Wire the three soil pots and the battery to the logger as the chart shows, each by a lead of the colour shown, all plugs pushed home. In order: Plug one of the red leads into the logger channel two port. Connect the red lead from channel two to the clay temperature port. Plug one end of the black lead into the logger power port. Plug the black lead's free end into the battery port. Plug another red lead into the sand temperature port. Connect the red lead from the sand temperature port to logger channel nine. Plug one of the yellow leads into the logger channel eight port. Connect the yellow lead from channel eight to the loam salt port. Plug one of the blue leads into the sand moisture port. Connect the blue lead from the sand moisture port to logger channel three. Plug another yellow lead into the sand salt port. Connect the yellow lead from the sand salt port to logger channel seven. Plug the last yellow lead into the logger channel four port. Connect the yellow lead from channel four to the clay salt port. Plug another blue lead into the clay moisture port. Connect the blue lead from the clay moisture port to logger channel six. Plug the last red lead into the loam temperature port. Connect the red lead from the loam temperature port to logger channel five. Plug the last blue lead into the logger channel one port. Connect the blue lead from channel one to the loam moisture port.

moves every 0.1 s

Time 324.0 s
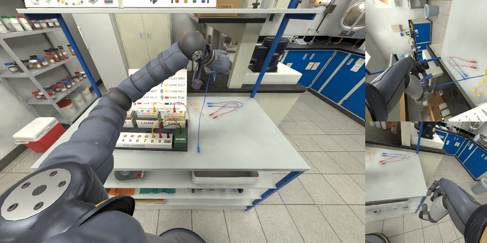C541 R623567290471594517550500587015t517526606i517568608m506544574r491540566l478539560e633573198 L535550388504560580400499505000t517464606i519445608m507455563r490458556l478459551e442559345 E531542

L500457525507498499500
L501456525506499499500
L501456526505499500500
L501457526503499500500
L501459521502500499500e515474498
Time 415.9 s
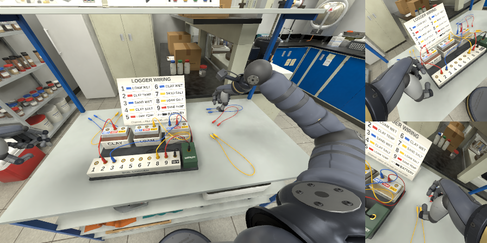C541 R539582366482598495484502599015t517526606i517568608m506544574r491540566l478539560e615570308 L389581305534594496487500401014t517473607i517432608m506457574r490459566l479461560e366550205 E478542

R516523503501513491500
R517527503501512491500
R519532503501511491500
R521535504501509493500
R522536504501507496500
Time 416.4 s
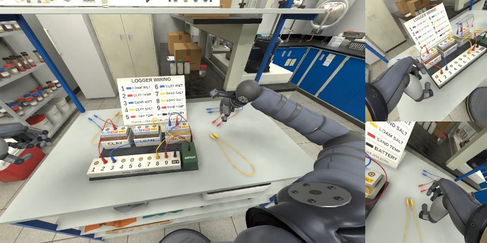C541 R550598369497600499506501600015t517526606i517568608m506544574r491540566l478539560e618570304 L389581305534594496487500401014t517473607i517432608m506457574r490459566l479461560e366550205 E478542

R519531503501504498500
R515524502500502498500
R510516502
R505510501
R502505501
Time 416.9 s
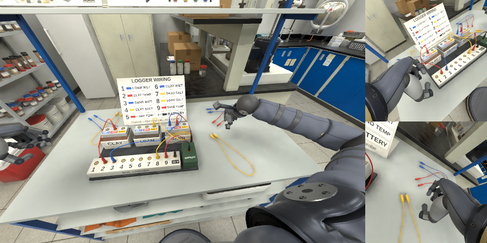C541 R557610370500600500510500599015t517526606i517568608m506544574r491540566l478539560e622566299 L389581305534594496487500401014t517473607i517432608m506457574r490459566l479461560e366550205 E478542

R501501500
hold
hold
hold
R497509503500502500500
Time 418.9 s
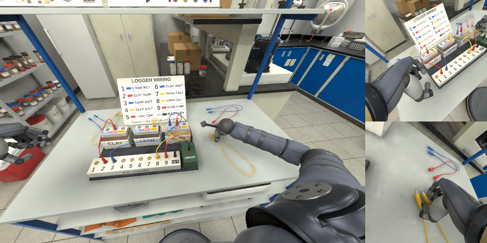C541 R552643376500600500527500596011t517529606i518564607m506544574r491540566l478539560e611590303 L389581305534594496487501401014t517473607i517432608m506457574r490459566l479461560e366550205 E478542

R500502499500517500500t500503500i500496501
R500502499500517500500i500496501
R500502499500517500500t501502500i501496501
R501502499499518499500t501503500i501495500
R500502499499518499500t500503500i500495500
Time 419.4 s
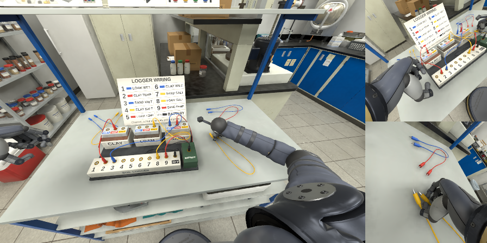C541 R552643375500600500554500584005t518532606i519559607m506544574r491540566l478539560e604596306 L389582305534594496487501401014t517473607i517432608m506457574r490459566l479461560e366550205 E478542

R500502499500517500500t500504500i500498501
R500502499500517500500t500502499i500498499m500500499l500500499
R500502499499517499500t501506497i501494497m500500497r500500498l501500497
R500502500499511499500t502509495i502491495r500500497
Rm500500497
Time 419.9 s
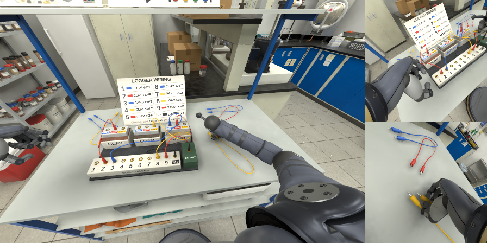C541 R552643375501600500576499565000t517534606i519556606m506544572r491540563l479539557e596601309 L389582305534594496487500401014t517473607i517432608m506457574r490459566l479461560e366550205 E478542

Rm500500497r500500497l501500498
Rt502509496m500500497r500500497l500500498
Rm500500497l500500498
R500501500i500492496m500500497r499500497l500500498
R500500500t502511495i501490495m500500497l500501498
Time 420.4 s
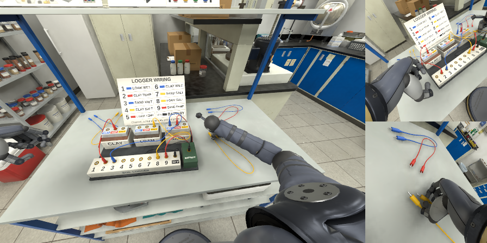C541 R552643375501600500576499565000t517535606i519556607m506544567r491540560l479539555e596602309 L389581305534594496487501401014t517473607i517432608m506457574r490459566l479461560e366550205 E478542

R500497500t502517491i502485492m500500497r500501498l500501498
R500492500t503518490i503484490m500500497r500501498l500501498
R500485501499498500500i501484490m500501498
R498482501498495501500t504518490i503483489m500501498r500501499l500501499
R496484501496492501500
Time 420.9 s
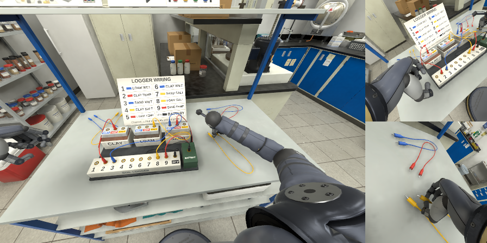C541 R551637375500600498572501569000t516536606i519555608m506545563r490541557l478541552e596600310 L389581305534594496487500401014t517473607i517432608m506457574r490459566l479461560e366550205 E478542

R495487501494490500500
R493489502493487500500r499501499l500501499
R492490502492485501500e503489507
R492490502493484501500
R492490501493483501500r500502499
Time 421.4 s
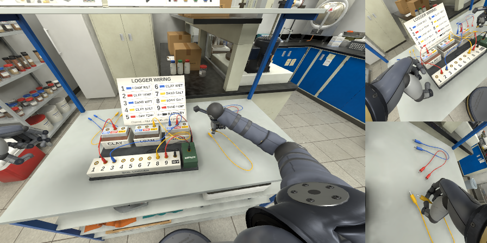C541 R547631375502599486554511583000t516536606i519555608m507545563r490542556l478542551e597594313 L389581305534594496487500401014t517473607i517432608m506457574r490459566l479461560e366550205 E478542

R491491501493483501500
R491492502494483501500
R491492502495483501500
R492492501495483501500
R492493501496483501500
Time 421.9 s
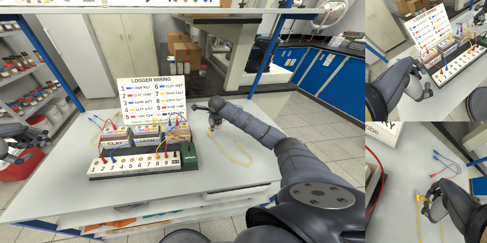C541 R542626376508597475520523595000t516536606i519555608m507545563r490543555l478542551e596591316 L389581305534594496487500401014t517473607i517432608m506457574r490459566l479461560e366550205 E478542

R492493501496483502500
R492493501496483502500
R492493501497483502500
R492494500498483501500
R492494501498482502500
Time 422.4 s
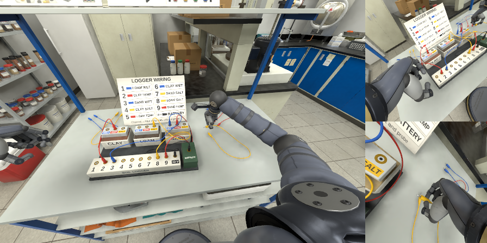C541 R538623376514595473491528595000t516536606i519555608m507545563r490543555l478542551e596589318 L389581305534594496487500401014t517473607i517432608m506457574r490459566l479461560e366550205 E478542

R492494500499482502500
R493494500500483502500
R494494500500483502500
R493494500500482502500
R493495500500482502500
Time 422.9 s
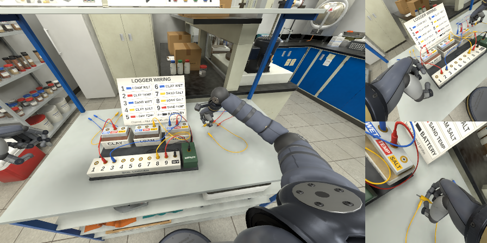C541 R534619376520596478455529584000t516536606i519555608m507545563r490543555l478542551e596588318 L389581305534594496487500401014t517473607i517432608m506457574r490459566l479461560e366550205 E478542

R493495500501483503500
R494495499502483503500
R494495499502482503500
R494495499503482503500
R495495500503483503500
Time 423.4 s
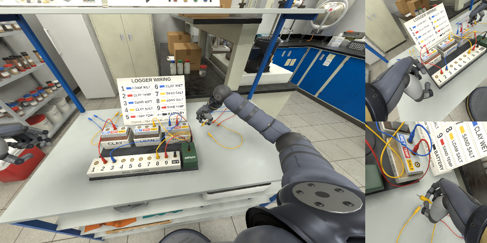C541 R530617376521597490427522565000t516536606i519555608m507545563r490543555l478542551e597587318 L389581305534594496487500401014t517473607i517432608m506457574r490459566l479461560e366550205 E478542

R495496499504483503500
R495495499505483503500
R495495499505484503500
R495496499505484503500
R495496499506484504500
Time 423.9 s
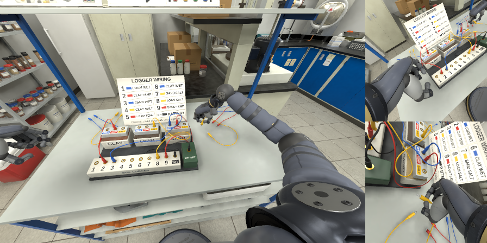C541 R527614377516599505409513540000t516536606i519555608m507545563r490543555l478542551e599586317 L389581305534594496487500401014t517473607i517432608m506457574r490459566l479461560e366550205 E478542

R495496499506484504500
R496496499507484503500
R496496499508484504500
R496497498508485504500
R496497498509485504500
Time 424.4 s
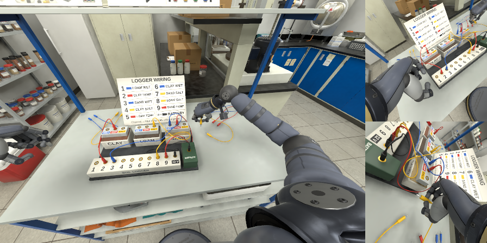C541 R524612377505597523401502512000t516536606i519555608m507545563r490543555l478542551e601587315 L389581305534594496487500401014t517473607i517432608m506457574r490459566l479461560e366550205 E478542

R495496499509485504500e507498495
R495496499510486504500
R495496499510487505500
R495496499510487505500
R495496499512487504500
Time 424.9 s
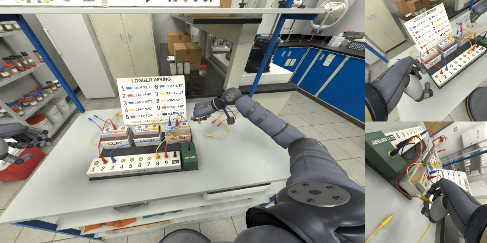C541 R521610377488590541401494485000t516536606i519555608m507545563r490543555l478542551e605587312 L389581305534594496487500401014t517473607i517432608m506457574r490459566l479461560e366550205 E478542

R495497499512487504500
R494496499512487505500
R493496500512488505500
R492496500513489505500
R492495500514490505500
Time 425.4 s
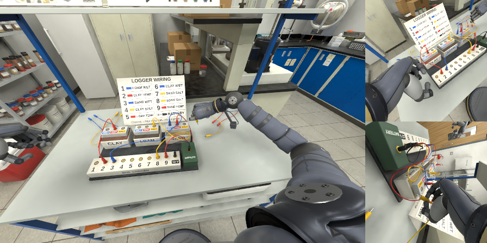C541 R516607377469576557408492461000t516536606i519555608m507545563r490543555l478542551e606589309 L389581305534594496487500401014t517473607i517432608m506457574r490459566l479461560e366550205 E478542

R490494499514490505500
R487493499514490505500
R482491500515491505500
R478489501515492505500
R476488502513494504500
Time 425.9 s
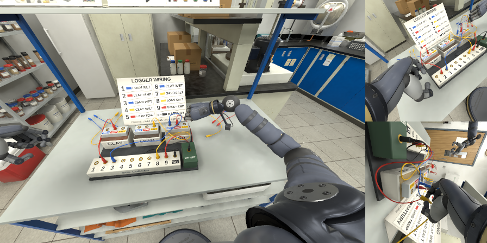C541 R506601378452555568417497444000t516536606i519555608m507545563r490543555l478542551e603595308 L389581305534594496487500401014t517473607i517432608m506457574r490459566l479461560e366550205 E478542

R477488502510496503500
R483491501507497502500
R490494500504498501500
R495498500
hold
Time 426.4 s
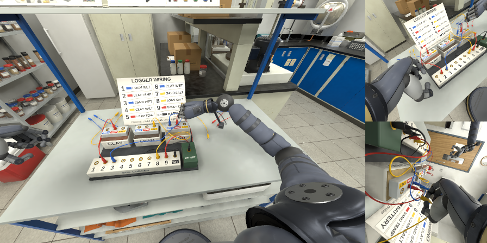C541 R499597378448547571419501441000t516536606i519555608m507545563r490543555l478542551e598598310 L389581305534594496487500401014t517473607i517432608m506457574r490459566l479461560e366550205 E478542

hold
hold
R501503499504500504500
R501506498509500507500
R502509497512500509500
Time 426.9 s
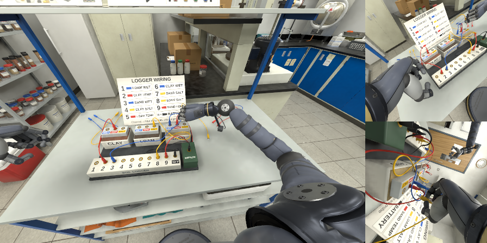C541 R499599378445537575420500441000t516536606i519555608m507545563r490543555l478542551e599600307 L389581305534594496487500401014t517473607i517432608m506457574r490459566l479461560e366550205 E478542

R502510498514500511500
R501511498514500512500
R501511498513500511500
R502509499512500509500
R502508499510500507500
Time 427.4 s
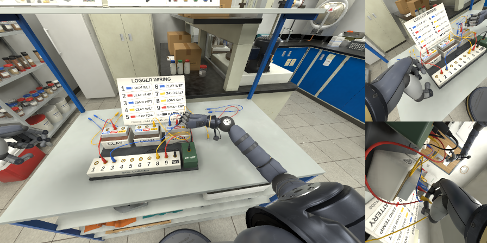C541 R500603377440507580420498440000t516536606i519555608m507545563r490543555l478542551e594615293 L389581305534594496487500401014t517473607i517432608m506457574r490459566l479461560e366550205 E478542

R500508499
R499507500
R500505501
R500505500
R500503500
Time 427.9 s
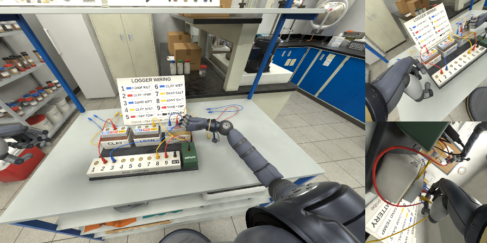C541 R500606377440504580420498440000t516536606i519555608m507545563r490543555l478542551e591619290 L389581305534594496487500401014t517473607i517432608m506457574r490459566l479461560e366550205 E478542

R500502500
R500502500
R500503500
R500504500
R500505499
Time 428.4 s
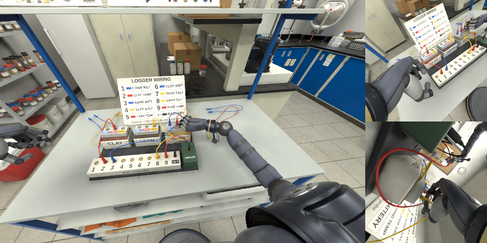C541 R500608377440503580420498440000t516536606i519555608m507545563r490543555l478542551e591619290 L389581305534594496487501401014t517473607i517432608m506457574r490459566l479461560e366550205 E478542

R500505500500500500500
Re502499499
hold
R501503500
hold
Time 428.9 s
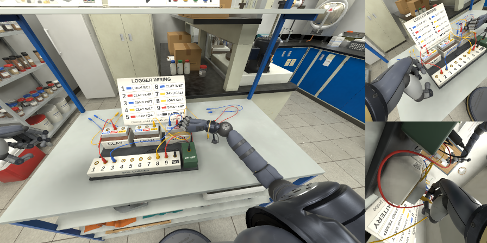C541 R500608377440503580420498440000t515536606i519555608m507545563r490543555l478542551e591619290 L389581305534594496487501401014t517473607i517432608m506457574r490459566l479461560e366550205 E478542

hold
R500502501
R500504501
R500506501
R500508501
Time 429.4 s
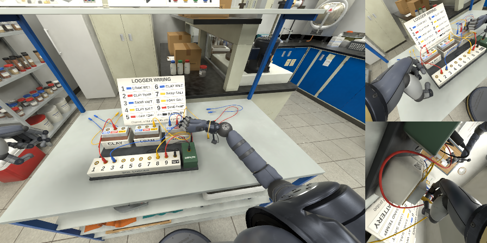C541 R500609378440503580420498440000t515536606i519555608m507545563r490543555l478542551e591620290 L389581305534594496487501401014t517473607i517432608m506457574r490459566l479461560e366550205 E478542

R500508501
R500509502
R499509502
R499509502
R500510503
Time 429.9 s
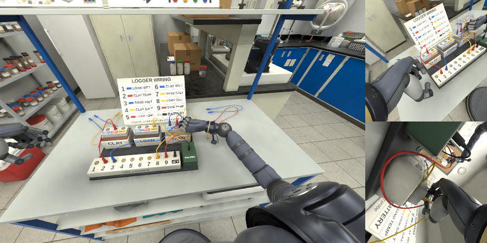C541 R500610378440503580420498440000t514536605i519556608m507545563r490543555l478542551e590620290 L389581305534594496487501401014t517473607i517432608m506457574r490459566l479461560e366550205 E478542

R501510503
R502511501
R502511500
R501511500
R500509500
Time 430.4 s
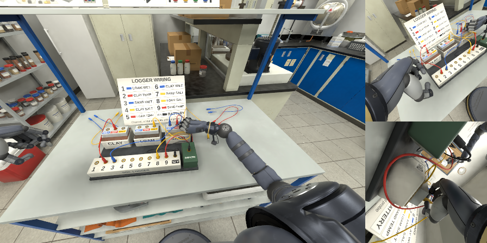C541 R500611378440503580420498440000t514536606i519556608m507545563r490543555l478542551e590620289 L389581305534594496487501401014t517473607i517432608m506457574r490459566l479461560e366550205 E478542

R499509501
R499510502
hold
hold
R499507502t504509496i502491495
R500504502t501500500i500499500
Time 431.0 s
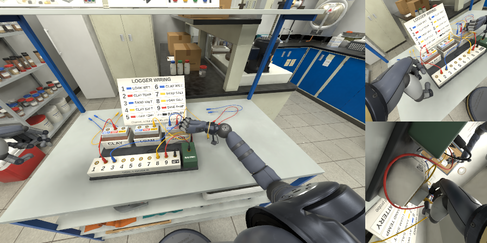C541 R500611378440503580420498440000t514536606i519556608m507545563r490543555l478542551e589620290 L389581305534594496487501401014t517473607i517432608m506457574r490459566l479461560e366550205 E478542

Rt500499500i500501500
R499504502t500497500i500502500
Rt500496500i500503499
R500500499t501493500i499507499m500499503r500499502l500499501
R503497495t502494500i499507499m500499507r500496504l501497503
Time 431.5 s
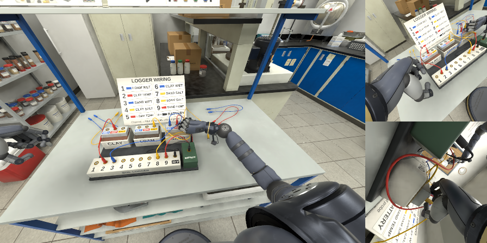C541 R500611377440504580420498440006t514532606i518559608m507545563r490543556l478542551e590620289 L389581305534594496487500401014t517473607i517432608m506457574r490459566l479461560e366550205 E478542

R506495491t502499501i499504500m500498507r500499505l501498506
R509492488t502501500m500500506r500499503l501498505
R511488485t502502500m500500505r500501505l500500502
R512480485l500500502e520490492
R510471486t501497500i500503500e522485497
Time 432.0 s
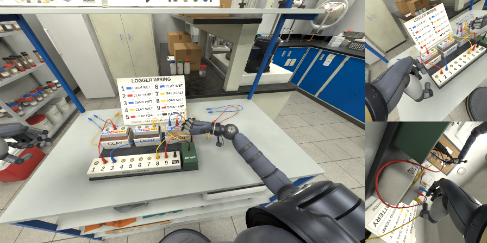C541 R505605371440504580420498440010t517529606i517565608m507543573r490541563l478539557e597618284 L389581305534594496487500401014t517473607i517432608m506457574r490459566l479461560e366550205 E478542

R507461490r500500502e521481506
R505453494t500497500m500500501l500500502e520476514
R504449498499500500500r500499501e519471520
R504450501497501499500r500499501
R510462505492503498500l501500501
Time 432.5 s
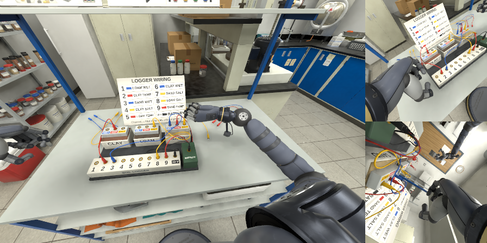C541 R508580368441506580419498441015t518526606i517568608m507543574r490541565l478539559e609603293 L389581305534594496487500401014t517473607i517432608m506457574r490459566l479461560e366550205 E478542

R516476508487505496500
R519492509484505495500
R519506510484505495500
R518514510484506495500
R517518510484506495500e510478501
